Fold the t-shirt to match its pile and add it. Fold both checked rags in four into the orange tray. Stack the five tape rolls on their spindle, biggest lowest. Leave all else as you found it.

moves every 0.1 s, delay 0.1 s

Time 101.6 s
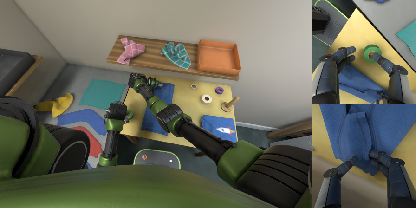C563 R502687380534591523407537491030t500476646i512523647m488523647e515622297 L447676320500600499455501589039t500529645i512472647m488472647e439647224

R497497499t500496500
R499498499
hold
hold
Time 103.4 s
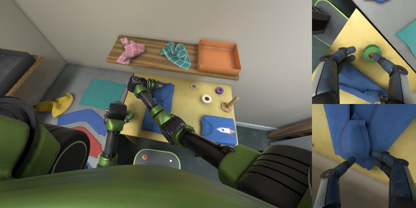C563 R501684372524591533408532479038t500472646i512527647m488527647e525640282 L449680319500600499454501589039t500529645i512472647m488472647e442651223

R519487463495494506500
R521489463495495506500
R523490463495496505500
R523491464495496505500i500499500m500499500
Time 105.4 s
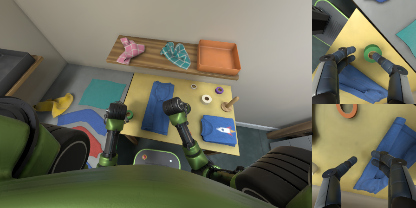C563 R536675318499600507404501471032t500475646i512524646m488524647e556653238 L447676320500600499455501589039t500529645i512472647m488472647e439648225

R508501491
hold
hold
hold
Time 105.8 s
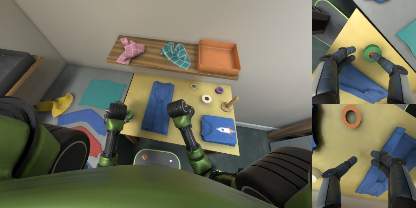C563 R538675316498600505404500472031t500475646i512524646m488524646e556653236 L447676320500600499455501589039t500529645i512472647m488472647e439648225

hold
hold
hold
R499500500
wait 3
R499499498500498500500 L503500499500501500500
R497500496500496500500t500499500i500501500m500501500 L506500498500502500500
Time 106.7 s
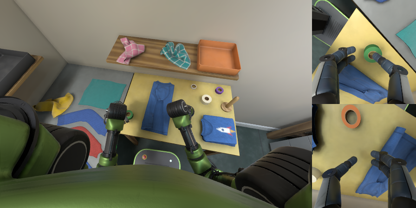C563 R538675316498600505404500472031t500475646i512524646m488524646e556653236 L447676320500600499455501589039t500529645i512472647m488472647e439648225

R494500494499493500500 L510501496500504500500
R491501492499491499500t500498500i500502500m500502500 L514501495500505500500
R488501490499488499500i500501500 L518501493500507500500
R486502489499485499500i500502500 L522502493501508500500
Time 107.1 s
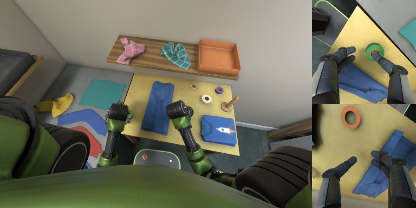C563 R536675314499600504407500463034t500474646i512525646m488525647e557653235 L451677319500600499460501592039t500529645i512472647m488472647e437647225

R485502488499483500500t500499500i500501500m500501500 L523502492501509500500
R485502488499483499500t500498500i500502500m500502500 L523503493501509499500t500501500i500499500
R485503489499483499500 L523503493500509499500
R486503490499483499500i500502500m500502500 L522503493500509499500
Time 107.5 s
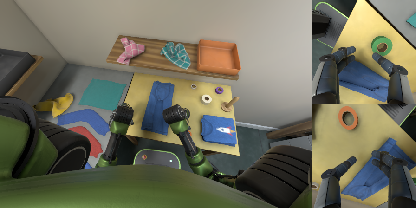C563 R531676310499600503416501446038t500472646i512527647m488527647e560652232 L458678317500600500469500595040t500529645i512472647m488472647e432647224

R486503491499483500500i500501500 L521503494500509500500
R487503491498483500500t500499500i500501500m500501500 L520503494500509500500i500499500m500499500
R487504492498483500500i500501500m500501500 L519504495500510500500
R488504493499482499500t500498500m500501500 L518504495500510499500
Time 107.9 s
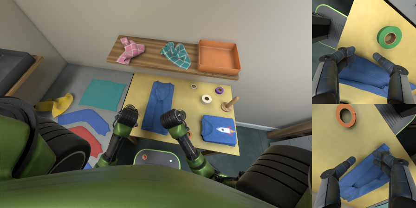C563 R526677308499600501428500431040t500471646i512528647m488528647e562652230 L465679315500600500479500598041t500530645i512471647m488472647e429647226

R487505495499482499500t500499500i500501500 L517505496500510499500
R487505496500482500500 L518505496500510499500
R486507496500483500500 L519506497500511500500
R486508496500483500500 L519507497500512500500
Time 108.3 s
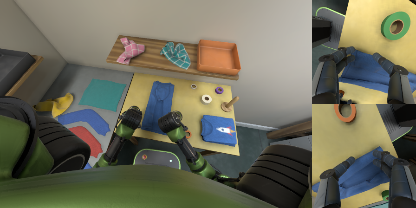C563 R523679307500600500441500419041t500470646i512529647m488529647e564652229 L470680314500600500489500599041t500530645i512471647m488471647e427647227

R485509496500483500500 L519509497500512500500
R486510497500483500500 L518509497500513500500
R486510497500483501500 L517510497500513499500
R488511498500483501500 L515510497500513499500
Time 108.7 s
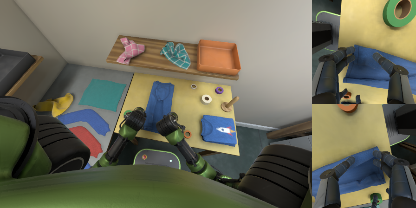C563 R518682306501600500457500410041t500470646i512529647m488529647e565651228 L476683314500600500503500600041t500530645i512471647m488471647e425647229

R490511498500483501500 L512509498501512499500
R492511499500483500500 L510510498501512500500
R493514499500486500500 L508512499500510500500
R494516500500490500500 L507514498500508500500
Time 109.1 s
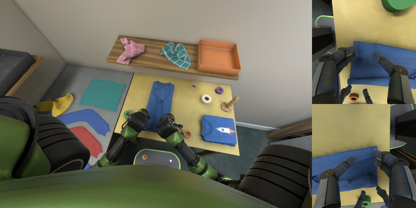C563 R515686305500600500475500403041t500470646i512529647m488529647e567651227 L480687313500600500517500599041t500530645i512471647m488471647e424647229

R495516500500494501500 L505513499500506500500
R497512500500496501500 L503511499
R499508500
L500503499500501499500
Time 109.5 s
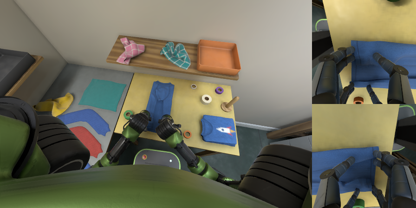C563 R513690305500600499482499402041t500470646i512529647m488529647e567651226 L481691313500600500523500597041t500530645i512471647m488471647e424647229

L500501499
hold
hold
L500500500
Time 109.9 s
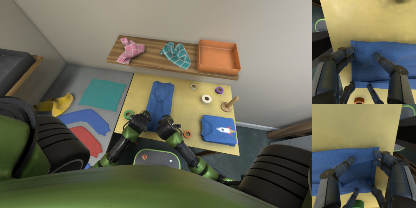C563 R513691306500600499483499401041t500470646i512529647m488529647e568651226 L481691313501600500524500597041t500530645i512471647m488471647e424646229

R500501501 L500501502
R500503502 L501502504
R501504502 L501502504
R501504501
R500503500
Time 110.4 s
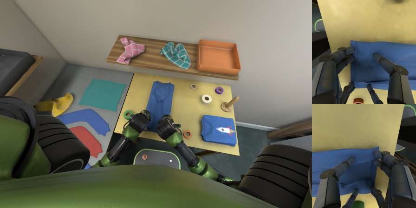C563 R513692306500600499483499401041t500470646i512529647m488529647e567651226 L482692314501600500524500597041t500530645i512471647m488471647e425647229

R500503499 L500501500
hold
hold
Ri500501500 L500501499
Lt500501500
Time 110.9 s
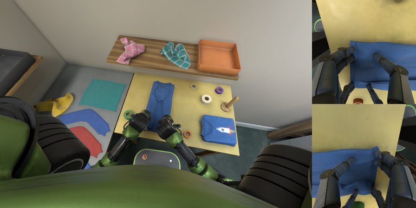C563 R513693306500600500483499401041t500470646i512529646m488529647e567651226 L482692314501600500524500597041t500530645i512471647m488471647e425647229

R500502500 L501501500
L500501500m500501500
Rt500505499i500497500m500497499 L501501501t500495499i500504499m500504499
R501502501t500509498i500493499m500493499 L500502501t500489497i500508498m500508498
Rt500517495i500488497m500487497 L501501502t500482495i500514497m500514497
R501501502t500522492i500483495m500482495 Lt500478492i500517495m500517495
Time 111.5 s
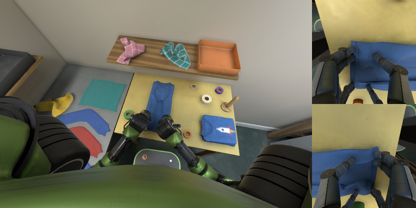C563 R513693307500600500483499401033t500475644i512526646m488525646e567651226 L482693315501600500524500597031t500524644i512475645m488476646e425647230

R500501502t500519493i500484496m500484495 L501501502t500483494i500515496m500515496
R500501502t500511497i500489498m500490498 Lt500490497i500510498
R500501502t500502501i500496500m500496500 L500501502t500499502i500503501m500504500
R501501502t500498503i500499502m500499502 L500501502t500501503i500500502m500502501
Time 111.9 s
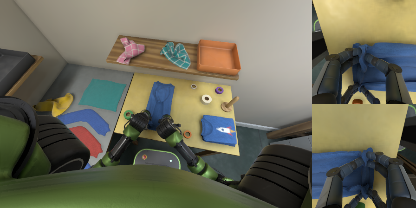C563 R513693307500600499483499401003t500492639i512513643m488512643e567651226 L482693315501600500524500597004t500509639i512489643m488487643e426647230

R501501502t500497503i500500502m500501502 L501501502t500503503i500499502m500501501
R501502502t500497502i500500501 L501501502m500501501
R500502503t500497502i500500501 L501502502t500502502i500499501
Rt500499501 L500502502i500500501
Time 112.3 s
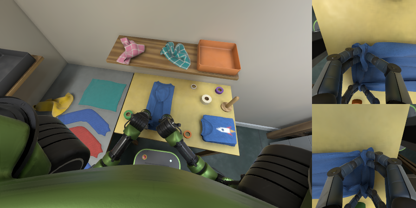C563 R514693308500600499483499401006t500489642i512513645m488513645e566651227 L482693316501600500524500597008t500512642i512487645m488486645e426648231

R501502503t500501501i500498501m500498500 L500502502t500497499i500503499m500504499
R501502502t500503499i500496499m500497499 L500501502t500494498i500505498m500506498
R501502502t500509496i500492497m500492497 L500501502t500490496i500509497m500510497
R501502502t500513494i500488496m500489496 L501502502t500488495i500510497m500512496
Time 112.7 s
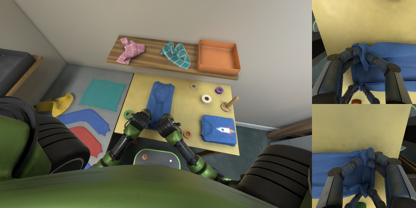C563 R514693309500600499483499402004t500490643i512512645m488511645e566651227 L482693317501600500524500597005t500510642i512488644m488487645e427648231

R501502503t500515493i500487495m500487495 L501502502t500486493i500512495m500515494
Ri500487495 L501501502t500485493i500513495m500515494
R501502502t500514493i500487495m500487495 L500501502m500515494
R501502502 L500502503
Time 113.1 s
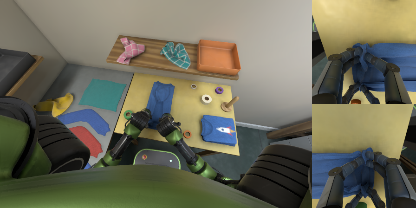C563 R514693310500600499483499402001t500492642i512511644m488510644e565651228 L483693317501600500524500597002t500509642i512490644m488488645e427648232

R501502502 L500502503
R501502502 L501502503m500515494
R501502502i500486495
Li500513495
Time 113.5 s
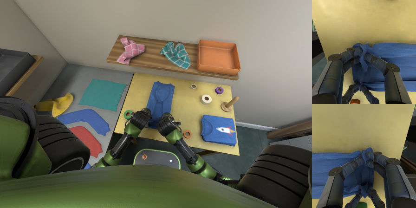C563 R514693310500600499483499401001t500492642i512511644m488509645e565651228 L483693318501600500524500597002t500509642i512490644m488489645e428648232

hold
R501503500t500515493
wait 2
R501501500t500515492m500487494 L500500500t500485492
R501498501 L500497501499500501500
R501494503499499501500 L500493503498500501500
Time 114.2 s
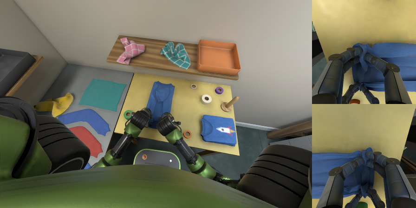C563 R514693311500600499483499401001t500492642i512511645m488509645e565651228 L483693318501600500524500597002t500509642i512490645m488489645e428648232

R501489506498499501500 L500489505497499500500
R502484509 L501485507497499500500
R502481511498500501500m500486494 L501482509497499500500i500513494
R502480512497500502500 L502480511497498500500m500515493
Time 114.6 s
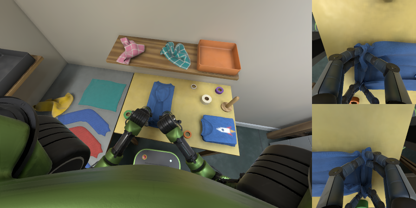C563 R514690312499600498484497401000t500492642i512510645m488509645e563652230 L483689320500600497523503597002t500509642i512490645m488489645e431650235

R502480512i500486494 L502479512497497500500
R503480513498501502500 L503480513497497500500
R503480514498501501500 L503480515497497499500
R504480515498501501500t500516492 L503481515498497499500
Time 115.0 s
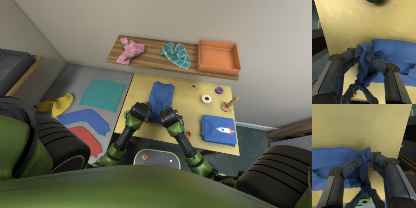C563 R515683317496600495483494402000t500492642i512510645m488509645e559652234 L484682324501600493520507598002t500509642i512490645m488489645e436651241

R504481516 L503481516498497499500
R504482516499500501500 L504482516498497499500
R504483516499501502500 L504482516498497500500
R504483516499501502500 L504483517498497500500
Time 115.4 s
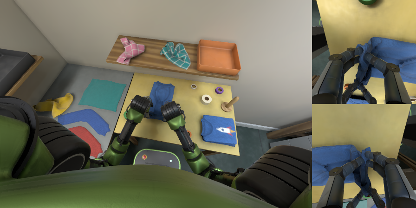C563 R516678322495600493483492402000t500492642i512510645m488509645e555653239 L485677329502600491517509598001t500508642i512490645m488489645e441652248

R504483517 L504483517499497500500
R504484517 L504484518500497499500
R504484518501501501500 L504484518501497499500
R505485518502501500500 L504485518502497499500
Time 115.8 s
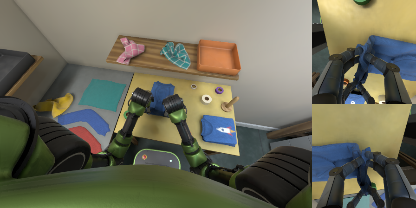C563 R518672328493599492482491402000t500492642i512510645m488509645e552653245 L486672335503599490513510599001t500508642i512490645m488489645e445653256

R504485518503501500500 L505485518503497499500
R505485518504501500500 L505485518504497498500
R504485518504501500500 L505486518504497498500
R504486518504501500500 L504486519504497498500
